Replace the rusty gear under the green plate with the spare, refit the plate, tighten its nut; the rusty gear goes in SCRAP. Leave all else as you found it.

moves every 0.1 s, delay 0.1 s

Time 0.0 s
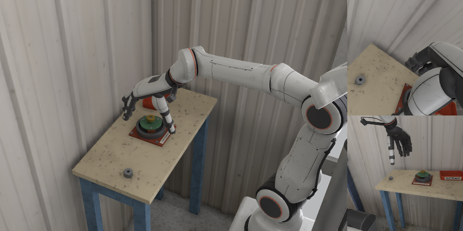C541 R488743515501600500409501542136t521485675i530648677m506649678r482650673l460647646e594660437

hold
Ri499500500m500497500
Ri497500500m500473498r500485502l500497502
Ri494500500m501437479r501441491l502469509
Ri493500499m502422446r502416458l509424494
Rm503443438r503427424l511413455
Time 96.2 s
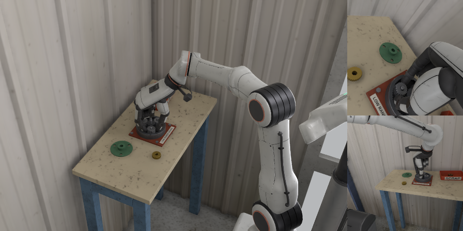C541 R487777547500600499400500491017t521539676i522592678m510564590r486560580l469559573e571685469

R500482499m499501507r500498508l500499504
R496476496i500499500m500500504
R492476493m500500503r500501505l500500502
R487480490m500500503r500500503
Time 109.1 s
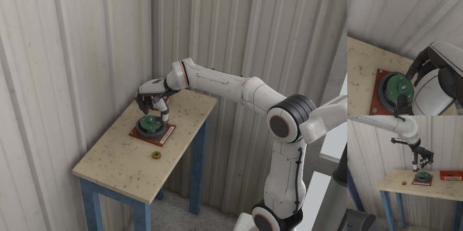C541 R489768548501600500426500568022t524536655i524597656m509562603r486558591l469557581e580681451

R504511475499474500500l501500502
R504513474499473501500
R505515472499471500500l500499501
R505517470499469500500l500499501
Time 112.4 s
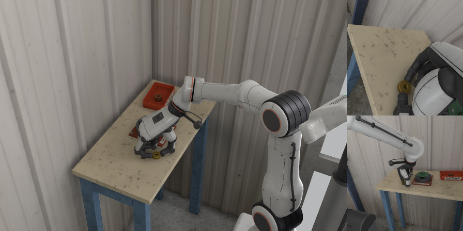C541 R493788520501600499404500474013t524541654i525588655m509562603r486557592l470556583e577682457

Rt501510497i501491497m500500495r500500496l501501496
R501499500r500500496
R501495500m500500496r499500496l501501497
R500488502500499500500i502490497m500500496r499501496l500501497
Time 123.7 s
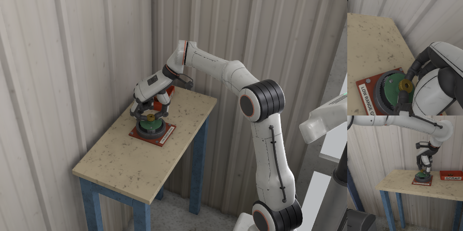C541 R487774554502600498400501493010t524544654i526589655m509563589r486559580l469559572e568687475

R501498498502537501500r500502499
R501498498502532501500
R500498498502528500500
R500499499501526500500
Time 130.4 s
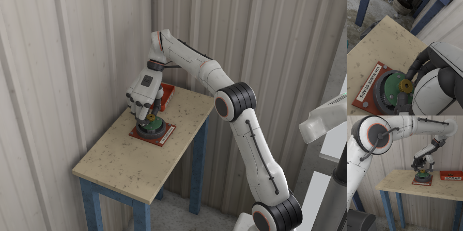C541 R486774553500600500453501412014t524541654i525592655m509562604r486557593l470555584e552705497

R500498499t502521491i503483492m500500495r500500496l501501496
Rt503522491i503481492m500500495r500500496l501501497
R500498499500503500500t503522491r500500496l501501497
R500498499500513500500m500500496r500501496l500501497
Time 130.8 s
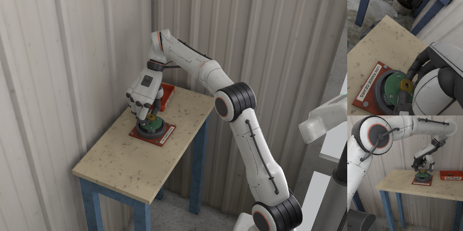C541 R486774554500600500452500412010t524544654i525589654m509561597r486557588l470557579e552705497

R501498499500525500500m500500496r500501496l500501497
R501498499500535500500t503522490m500500496r499501496l500501497
R501498500501542500500m500500496r499501496l500501497
R501498500501545501500
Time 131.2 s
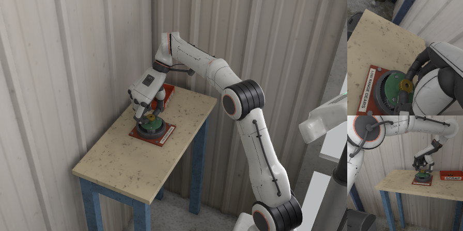C541 R487774554502600499421501439010t524544654i525588655m509561593r486558583l470558575e561695488

R501498499502545502500m500502498r500502498l500501498
R502498499502544501500
R501498499502540501500
R501498499502536501500m500501499r499502499
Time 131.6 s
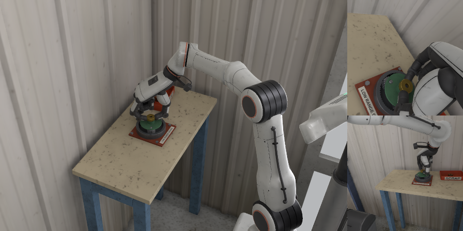C541 R487775554502600498400502494010t524544654i525589655m509563590r486560580l469559573e568687475

R501498499502531501500
R501498499502527500500
R501498499502525500500
R501498499502525500500
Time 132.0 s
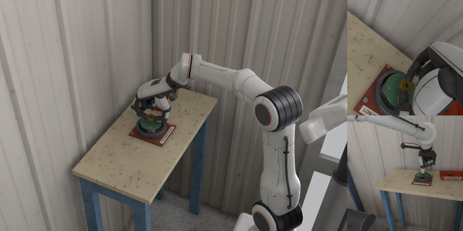C541 R488775554500600498411501545011t524544654i525589655m509564589r485561580l469560572e575682460

R500498499501524500500
R500498499501523499500
R500498499501522499500
R500498499501521500500
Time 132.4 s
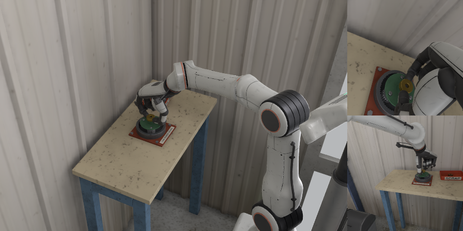C541 R488775554500600498432501573011t524544654i525589655m509564589r485561580l469560572e576682456

R500498499501522500500
R500498499501523499500
R500498499501524499500
R500498499501524499500
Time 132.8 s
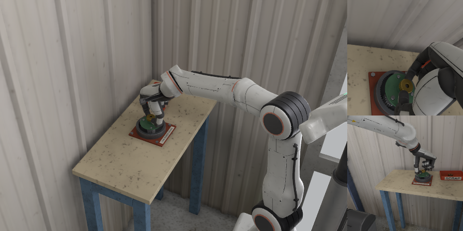C541 R488775553499600498457501590011t523544654i525589655m509564589r485561580l469560572e576682454

R500498499500527499500
R500498499500534500500
R500498499500540500500
R500498499500543499500
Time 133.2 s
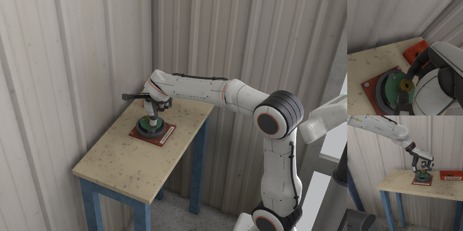C541 R488775553498600499499501600011t524544654i525589655m509564589r485561580l469560572e571682457

R500498499500545498500
R500498499500540499500
R500498499500531499500
R500498499499518499500
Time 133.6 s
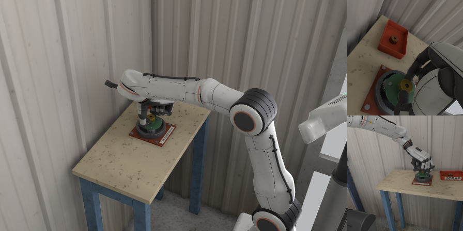C541 R488775553498600500559501581011t524544654i525589655m509564589r485561580l469560572e557687465

hold
hold
hold
Rt502512495i502489495
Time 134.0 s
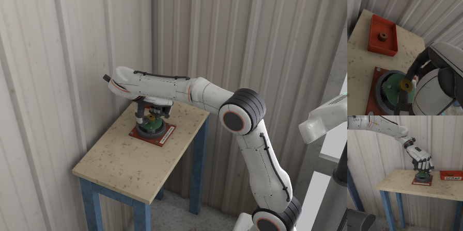C541 R488775552499600500571500570011t524544654i525589655m509564589r485561580l469560572e552690468

R501498500500499500500t500501500i500499500
R501498500500498500500t500499500i500501500
R501498500500496500500t500499500i500501500
R501499500500487500500t500499499i500501499
R501499500500476500500t500498499i500502499
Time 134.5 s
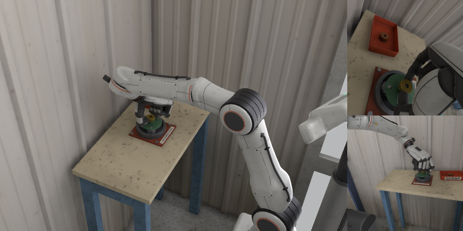C541 R488774553500600500567500575014t524542655i525591656m509564589r485561580l469560572e554689466

R501499500500465501500t499494501i499505500m500499505r500499502l500499502
R501499500500457501500t500494501i499506501m500498510r500497508l501497507
R502499500501455501500t500496500i499504501m500497511r500498506l500498505
R501498500501457501500t501499499i500501500m500499510r501496506l501498508
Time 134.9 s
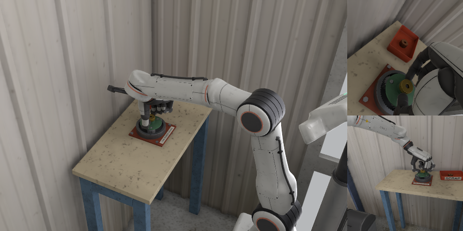C541 R488775553500600499525501597021t523537655i524596656m509563594r485560583l469558575e565684460

R501498500501463501500r501497505l501499506
R501499501501470502500t500501500m499501504
R501499501500475502500r500500503
R501499501500477501500r500501502l501500501
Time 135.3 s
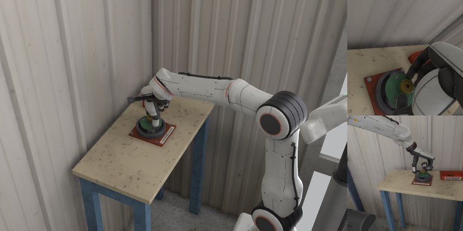C541 R488775553501600499469501595022t524536654i524597656m509562604r486556590l470556583e575682455

R501499500500477501500m500500501
R501500500500478501500r499501502
R500499501500479501500
R500499501500478501500
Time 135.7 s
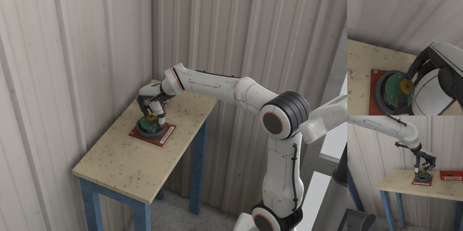C541 R488774553501600499438501579021t524537654i524597656m509562605r486557592l470556584e576682455

R500500500499478501500r500500501
R500500500499477501500
R500500501500476501500
R500500500500476501500
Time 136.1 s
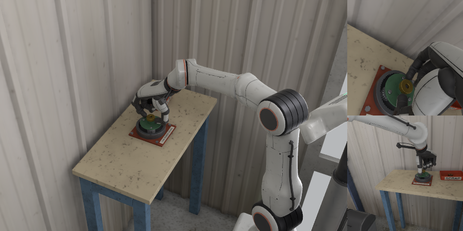C541 R487774554501600500415501553021t524537654i524597656m509562605r486557594l470556584e575682459

R500500500499474501500
R500500500499470500500
R499500500499466500500
R499500499498462500500
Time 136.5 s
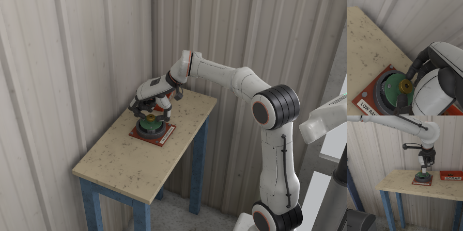C541 R487774554501600501401501515021t524537654i524597656m509562605r486557594l470556584e572684467

R499500499498457500500
R499500500498455499500
R499500499499454499500
R499501498498456499500
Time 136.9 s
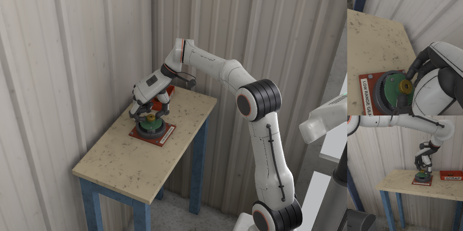C541 R487774554500600501411501454021t524537654i524597656m509562605r486557594l470556584e563692484

R500501498498463499500
R500501499498472498500
R500499498498485498500
R500500499
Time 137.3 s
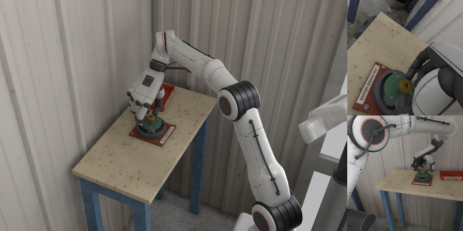C541 R486774554499600501450501414021t524537654i524597656m509562605r486557594l470556584e553704496

hold
hold
Rt500503500i500497500
Rt501509500i501492500
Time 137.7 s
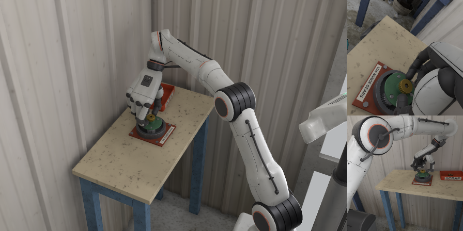C541 R486774553501600500453500412021t524537654i524597656m509562605r486557594l470556584e552706498

Rt501508500
Rt501505498i501495498m500500498r500501498l500500499
Rt501511495i501491495m500500496r500500496l500500496
Rt502519491i503483491m500500495r500500496
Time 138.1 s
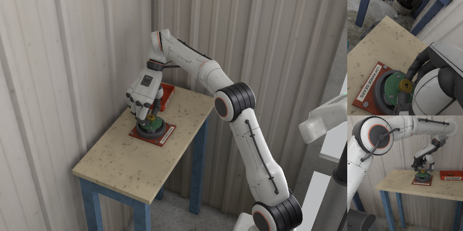C541 R486774554501600500453500412012t524542655i525591656m509562605r486557594l470556584e552706498

R500498498500503500500t502520491i503483491m500500495r500500496l501501496
R500498498501513500500t503522491i504481491m500500495r500500496l501501496
R501498499501525500500i504481491m500500496r500501496
R501498499500536501500m500500496r500501496l500501497
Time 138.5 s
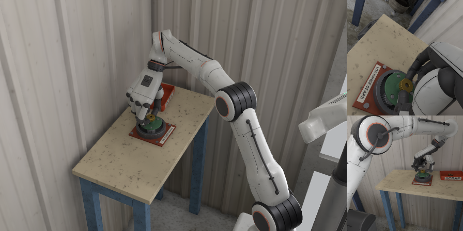C541 R486775554501600500446501416010t524544653i525589654m509562599r486557588l470557579e553704496

R501498499500543501500m500500496r500501496l500501497
R501498498501546501500m500500496r500501496l500501497
R501498498502546502500m500500496r500501496l500501497
R501498498502544502500m500501496l500501497
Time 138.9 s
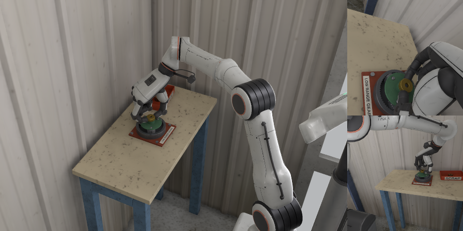C541 R487775554503600498408502462010t524544654i527589655m509562593r486558583l469558575e563692484

R501498498502540501500r499502498l500501498
R501498498502536501500
R500498498502531501500m500501499r499502499
R500497498502527501500
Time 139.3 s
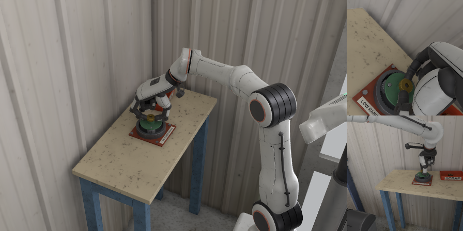C541 R487775554501600498402502522010t524545654i527589655m509563590r486560580l469559573e572684467

R500498498502525500500
R500498498501525500500
R500498498501523500500
R500498498501522500500
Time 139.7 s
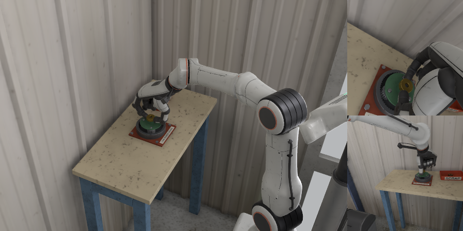C541 R488775554500600498419501558010t524545654i526589655m509564589r486560580l469559572e575682459

R499498498501522499500
R499498499501522499500
R500498499501523500500
R500498499501524500500
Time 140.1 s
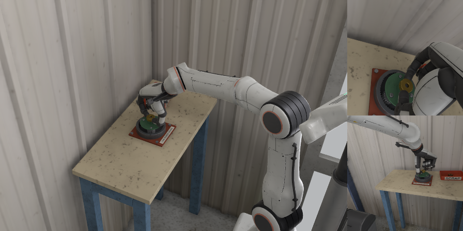C541 R488775553500600498442502582010t523545654i526589655m509564589r486560580l469559572e576682455

R499498499501524499500
R499498499501524499500
R499498499501528499500t505521490r500501499
R499498499500535499500
